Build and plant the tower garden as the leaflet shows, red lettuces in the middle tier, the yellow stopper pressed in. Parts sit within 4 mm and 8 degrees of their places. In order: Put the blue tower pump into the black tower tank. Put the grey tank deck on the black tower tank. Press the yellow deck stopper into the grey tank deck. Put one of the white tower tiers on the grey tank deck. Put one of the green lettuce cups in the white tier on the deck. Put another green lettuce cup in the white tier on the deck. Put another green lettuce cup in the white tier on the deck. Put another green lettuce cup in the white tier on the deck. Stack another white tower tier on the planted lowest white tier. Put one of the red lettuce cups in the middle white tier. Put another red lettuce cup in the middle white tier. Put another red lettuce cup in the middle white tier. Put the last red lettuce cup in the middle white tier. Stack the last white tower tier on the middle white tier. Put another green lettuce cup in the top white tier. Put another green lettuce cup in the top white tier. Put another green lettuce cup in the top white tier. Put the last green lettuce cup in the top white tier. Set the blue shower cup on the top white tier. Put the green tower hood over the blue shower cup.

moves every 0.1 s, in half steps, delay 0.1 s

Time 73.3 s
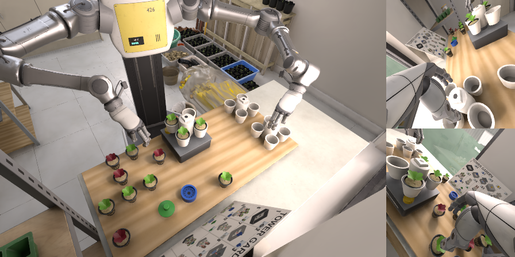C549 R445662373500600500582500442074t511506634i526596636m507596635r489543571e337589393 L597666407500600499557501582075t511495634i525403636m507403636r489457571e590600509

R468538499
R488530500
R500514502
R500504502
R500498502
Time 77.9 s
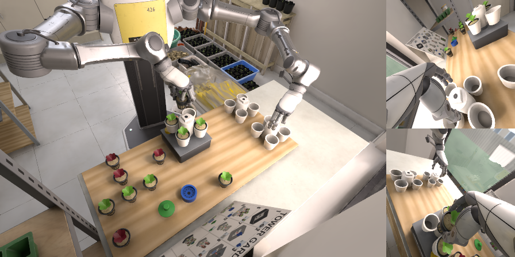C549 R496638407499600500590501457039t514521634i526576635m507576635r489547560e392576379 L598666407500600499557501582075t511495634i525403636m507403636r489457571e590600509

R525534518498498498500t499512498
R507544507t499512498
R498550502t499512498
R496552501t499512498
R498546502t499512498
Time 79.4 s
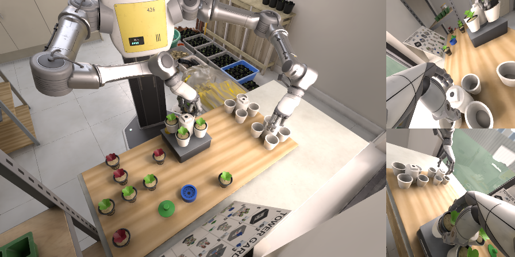C549 R500656409500600500591500458042t513519634i526577635m507578636r489547560e398592379 L597673407500600500557501582067t512491634i525407636m506408636r489457571e590604508

Rt500499500i500501500m500501500 L498518502t501496500i500504500m500505500
R496494501t500497500i500503500m500503500 Lt501496500i500504500m500505500
R496482501t499493500i500509500m500509500r500498503 Lt501496500i500504500m500506500
R498470500t499492500i500511500m500511500r500497507 Lt501496500i500505500m500501500
R496460497t498490500i500512500m500512500r500497507 Lt500501500i500505500
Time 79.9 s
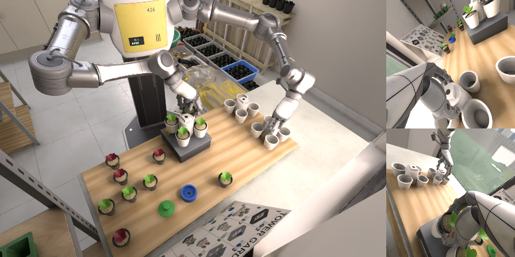C549 R500653409500600500591500458053t513514634i526583636m507584636r489546562e397591379 L597675407500600499557501582058t512487634i525413636m506414636r489457571e590605508

R490454490t499491500i500511500m500510500r500499507 Li500501500
R473450467t499495500i500507500 Lt500495500i500501500m500504499
R455454444r500500503 Lt501489499i500503499m500506498r500500497
R443462428t500501500e420458503 Lt501486499i499505499m500507498
R437472418t500501500e417460508 L498494502t501488499r500500497
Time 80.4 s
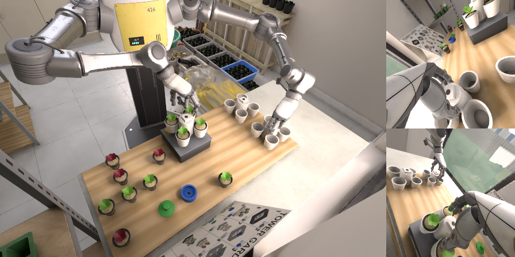C549 R493642400500600500591500458074t511505634i526596636m507596636r489544570e389581378 L597675407500600499557501582056t512487634i526414635m506415635r489457570e590605508

R435486414r500500501 L498482502t501488499i499506500m500507499r500500497
R435500416 L498464502t501488499r500500497
R438522421 L494440501500496500500t501488499r500500497
R442544425 L486418500500494500500t501487499r500499497
R452566437 L470404497500488500500t501487499r500499497e507450509
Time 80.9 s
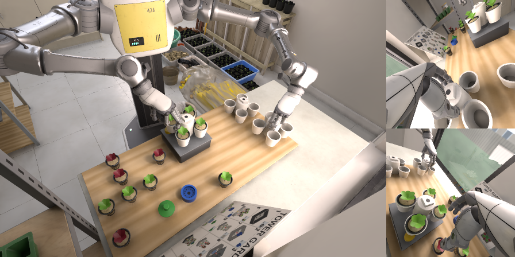C549 R477643377500600500591500458074t511506634i526596636m507596636r489544571e366576381 L597666407500600500556500583055t512487634i525415636m506415635r489456565e590602509

R461584453 L454404496500482500500t501487499r500499497e506444513
R474592471 L436412493500478500500t501487499r500499497
R486590485 L422422493500478500500t501487499
R493570493 L414432492500478500500t501487499r500499499
R496546499 L408442491500478500500t500487499r500499499
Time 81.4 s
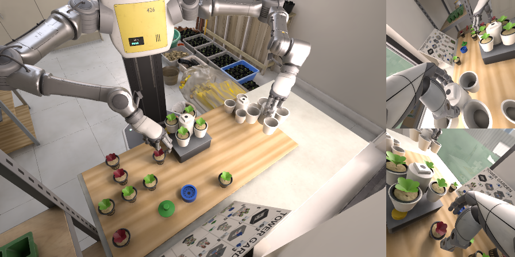C549 R469667367500600500591500458074t511506634i526596636m507596636r489544571e360592382 L579642404501600500538500592055t513486634i525415636m506415635r489455561e592587515

R498522502 L402448490500476502500t500487499
L398456489500476502500t500487499
L396462489500478502500t500487499
L397466487500478502500t500487499
L395472486500476502500t500488499
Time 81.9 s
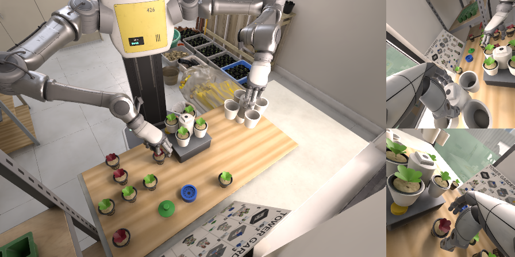C549 R469670367500600500591500458074t511506634i526596636m507596636r489544571e360595382 L555631401500600500519500598055t513486634i525415636m506415635r489454560e591585511

L393474488500476500500t500487499
L392478490500478500500t500487499e483510418
Re509494497 L393480488500478500500t500487499e475506407
L391484488500478502500t500487499
L391488488500478502500t500487499
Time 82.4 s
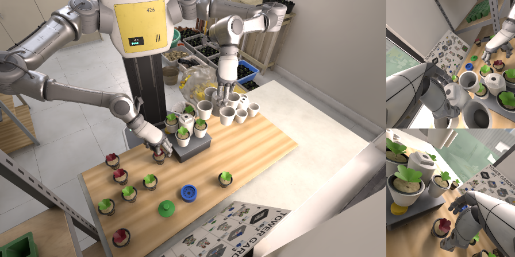C549 R469670367500600500591500458074t511506634i526596636m507596636r489544571e361594382 L523625397500600500495500600055t513486634i525415636m506415635r489454560e585588485

L394492488500480500500t500488498
L398494489500484500500t500488498
L414498492500490500500t500487499
R499498504 L436504495t500487499
L464512500t500488499
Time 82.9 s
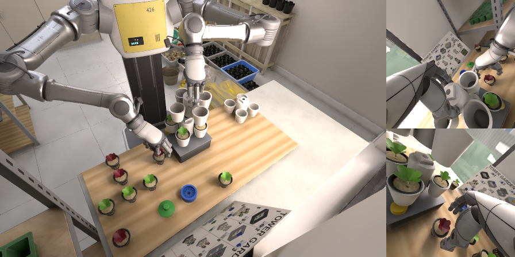C549 R469670367500600500591500458074t511506634i526596636m507596636r489544571e361594382 L500625394500600500482500598055t513486634i525415636m506415635r489454560e574590464

L488520502t500488499
Lt500487499
L502502502t500487499
Lt500487499
Lt500488499
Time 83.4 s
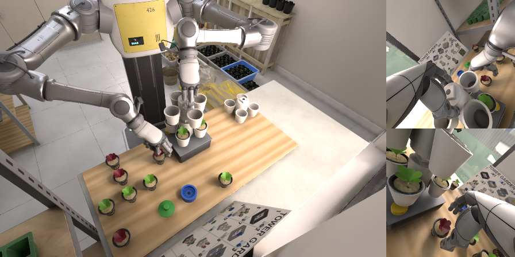C549 R469670367500600500591500458074t511506634i526596636m507596636r489544571e361594382 L497628394500600500483500598055t513486634i525415636m506415635r489454560e571593460

Lt500488499
Lt500487499
R502500502 L501498504t500487499
L503500505t500487499
R501498504 Lt500488499
Lt500488499
Lt500487499
Lt500487499i500505499
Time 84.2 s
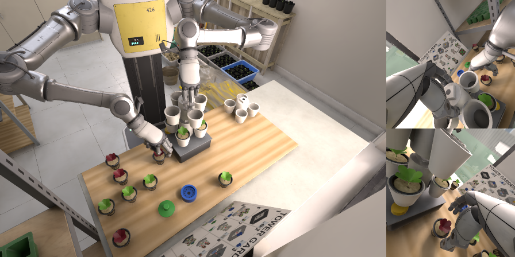C549 R469670367500600500591500458074t511506634i526596636m507596636r489544571e361594382 L497628394500600500483500599055t513486634i525415636m506415635r489454560e571593461

L500498500t500487499
L500502498500498502500t500488499
L500506498499498504500t500488499
L500508500t500488499
R500498502 L500508502t500488499e502502502
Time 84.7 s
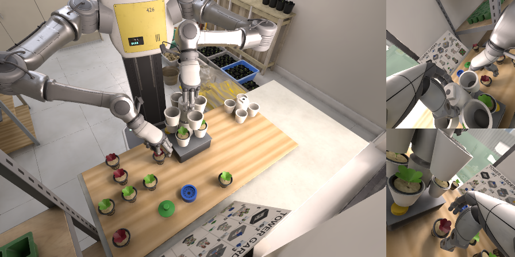C549 R469670367500600500591500458074t511506634i526596636m507596636r489544571e361594382 L497630393498600500482500598055t513486634i526415635m506415635r489454560e571595461

L499508504t500488499
L499506504t500488499
L500506502t500487499
L498506502t500487499
L498508502t500488499
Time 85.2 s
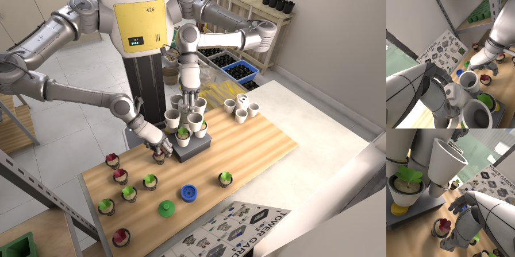C549 R469670367500600500591500458074t511506634i526596636m507596636r489544571e361594382 L497632393498600500482500598055t513486634i526415635m506415635r489454560e571595461

L500506502t500488499
Lt500487499
Lt500487499
Lt500487499
L500498502t500488499
Lt500488499
Lt500487499
Lt500487499
Lt500487499
Lt500487499
Rm500499500 Lt500489499m500506499
R500512502t501504500i500496500m500495500 Lt500496500i500502500m500502500
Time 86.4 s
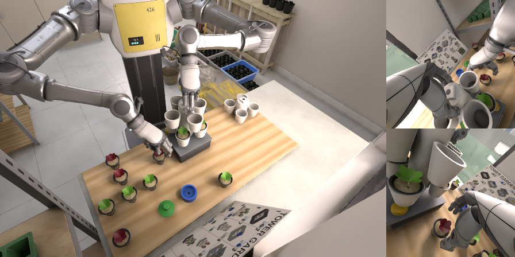C549 R469670367500600500591500458074t511506634i526596636m507596636r489544571e361594382 L497633393498600500482500598055t512486634i526415635m506415635r489454560e571596461

R500530502 L499496504t500501500i500499500m500499500
R500544502t501504500i500496500m500495500
R498550502t501504500i500496500m500495500 L500494502i500499500m500499500
R500544502t501504500i500496500m500495500 L500484502t500501500i500499500m500499500
R500534502t501504500i500495500m500495500 L500472502t500502500i500498500m500498500
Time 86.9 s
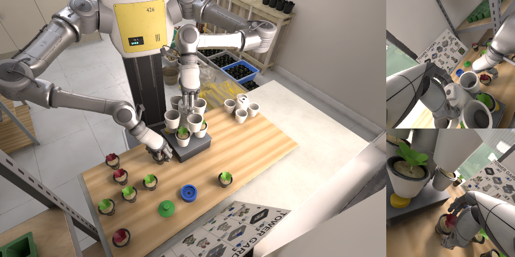C549 R469682367500600500591500458061t512512634i526590636m507588636r489544571e362603383 L497632393498600500482500598059t512488634i526413635m506413636r489454560e571595461

R500518502t501504500i500495500m500494500 L503460505t499506500i500494500m500493500r500501502
R499506504t501504500i500495500m500494500 L509454510t499507500i500491500m500490500r500501506
Rt501504500i500495500m500494500 L528464525t499505500m500492500r500503507
Rt501504500i500495500m500494500 L551482543r500502507
Rt501504500i500494500m500494500 L570502556500506500500r500501505
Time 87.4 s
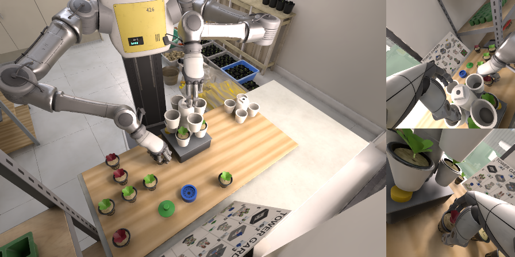C549 R469684367500600500591500458048t513517634i526583636m507580636r489544571e362606383 L501623397499600499482500598075t511495634i526404635m507404636r489456566e574590464

Rt501504500i500494500m500494500 L579520562500512500500r500500504
Rt500499500i500494500m500499499 L581530562500520500500
Rt500499500i500494500 L579536562502528498500t500499500e548494634
Rt500502500i500499500m500497499 L577540562502530498500
Rt501509499i499499499m500495499r500500499 L575542559500530500500
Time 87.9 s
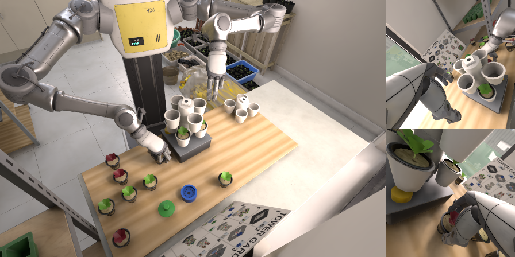C549 R469685367500600500591500458042t513517634i526575636m507576635r489544571e362606383 L523630413499600500500500600075t511495634i526404635m507403636r489457571e588590495

Rt501513499i499497499m500494499r500500497 L575544559500530500500
R500496502t501513498i499495499m500493498 L575546559500532500500
R500486500t501512498i499494499m500492498r500500497 L573548559500532500500
R498472500t501511499i499493499r500500497e503474496 L572548557500530500500
R498448502t500511499r500500497e501454494 L572550557500530498500
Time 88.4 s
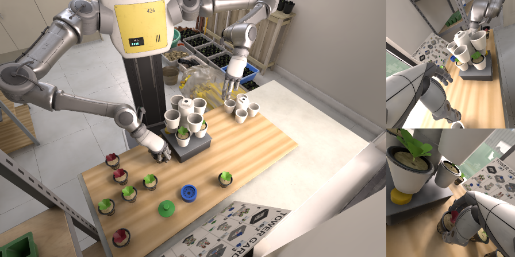C549 R470681367500600500591500458038t514521634i525576636m507575636r489544567e362603383 L546645430499600500532500595075t511495634i526404635m507403636r489457571e590579534

R498426502t500511499r500500497 L572550557500532498500
R498410502t501512498i500495499r500501497 L570552556500530500500
R498398502t501512498r500501497 L568552552500528500500
R500392502t501512498r500501497 L559548547500522498500
R500392502t500512498r500501497e502416502 L546542538502512498500
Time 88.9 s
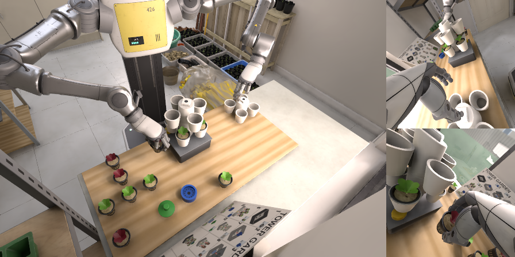C549 R470657367500600500591499458038t514520634i526575636m507575636r489545563e360585382 L565659445499600499555501584075t511495634i526404635m507403636r489457571e587572544

R503392507t500512498e505418505 L528536525502506498500
R508394512t500512498r500501499e505424507 L510530512
R515396517t500512498r500501499 L499518504
R525398522t500511498
R533408534t500511498
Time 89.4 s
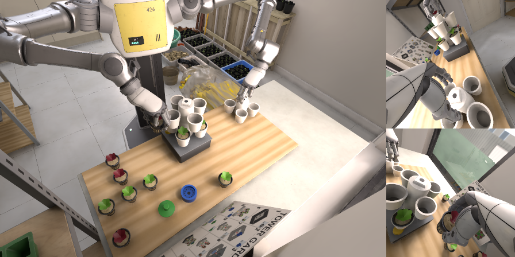C549 R474629371500600500591500458038t514520634i526575636m507575636r489546560e362565384 L569666448500600500557500582075t511495634i526404635m507403636r489457571e588574544

R543416544t500512498
R556432552t500512498e559458498
R567448560t500512498e572464496
R572468567t500512498e582476496
R573486569t500511498e588490495
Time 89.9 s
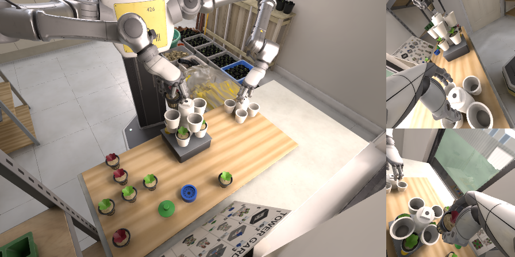C549 R488613384500600500591500458038t514520634i526575636m507575636r489547560e373556384 L569666448500600500557500582075t511495634i526404635m507403636r489457571e588574544

R573504569t500511498e592500495
R571518569t500511498e594508498
R561526559t500512499 L498498502
R547530545t500512499
R524538526t500512499
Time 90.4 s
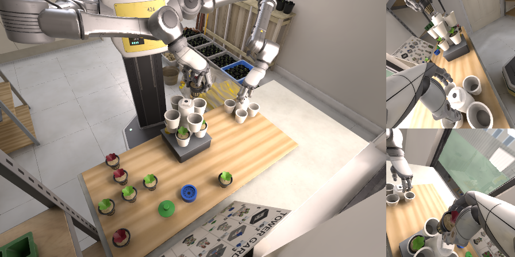C549 R507617401500600500591500458038t514520634i526575636m507575636r489547560e397555383 L569666448500600500557500582075t511495634i526404635m507403636r489457571e588574544

R506546511t500512498
R498552502t500512498
R496552501t500512498
R498544502t500511498
R498536502t500511498m500492497e509524497
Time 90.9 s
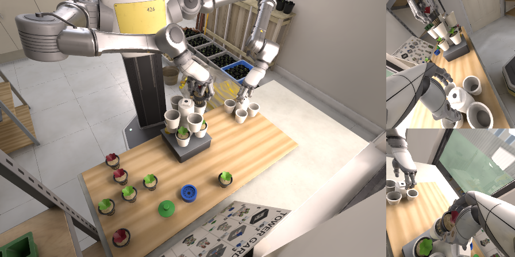C549 R510631403500600500591500458038t514520634i526575636m507575636r489547560e403567381 L569666448500600500557500582075t511495634i526404635m507403636r489457571e588574544

R498522502t500511498
Rt500512498
Rt501512499
Rt501512499
Rt501512499
Rt501512498
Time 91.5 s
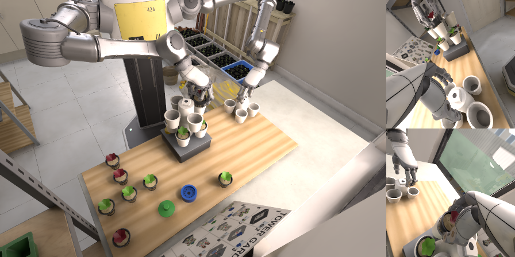C549 R510634403500600500591500458038t514520634i526575636m507575635r489547560e404568381 L569666448500600500557500582075t511495634i526404635m507403636r489457571e588574544

R496498499t501512498 L496498501
R494498499t501512498 L494498499
Rt501512498m499492497
Rt501512498
Rt501511498
Rt501511499
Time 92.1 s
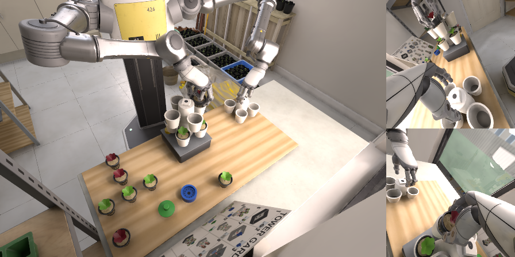C549 R509634403500600500591500458038t514520634i526575636m506574635r489547560e403569381 L568666448500600500557500582075t511495634i526404635m507403636r489457571e588574544

Rt500507499i499497499m500495498
R498500502t500501500i500499500m500499500
Rt500500499i500501500m500501500
R496500501t500499500m500501500
Ri500501500m500501500
Rt500499500i500502500m500501500
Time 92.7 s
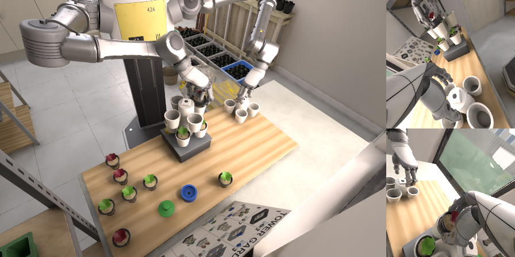C549 R509634403500600500591500458041t513518634i526576636m506576636r489547560e403569381 L569666448500600500557500582075t511495634i526404635m507403636r489457571e588574544

R498492502t499497500i500504500m500504500
R498478502t499494500i500510500m500510500r500498504
R498464502t499491500i500512500m500513500r500497507
R498448502t498490500i500512500m500513500r500497507
R496440499500502500500t498491500i500510500m500511500r500499506
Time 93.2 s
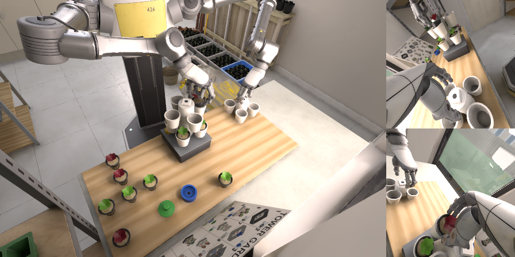C549 R509629403500600500591500458061t512511634i526588636m507588636r489544565e403564382 L569666448500600500557500582075t511495634i526404635m507403636r489457571e588574544

R490450496500504500500t499495500r500500505
R482466489500506500500
R462482473500512500500t500501500
R441494455500520500500e446492497
R425502443500528500500e434496497
